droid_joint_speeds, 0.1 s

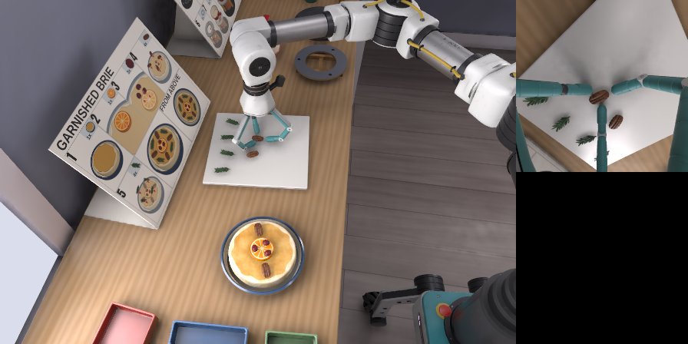R joints 102 60 -82 83 -92 95 93, 635 -353 -10, 0 0 -100, -35 94 0, 31, tips 0 -22 168, 19 11 167, -19 11 168. Torso joints 160. Camera 548 341 841, 8 -58 -81, -100 -8 -5

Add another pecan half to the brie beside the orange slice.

[0.00, -0.01, 0.00, -0.01, 0.00, 0.00, -0.01, 0.84, 0.000, 0.026, -0.002, -0.015, -0.006, 0.001, 0.034, -0.007, 0.001, 0.000]
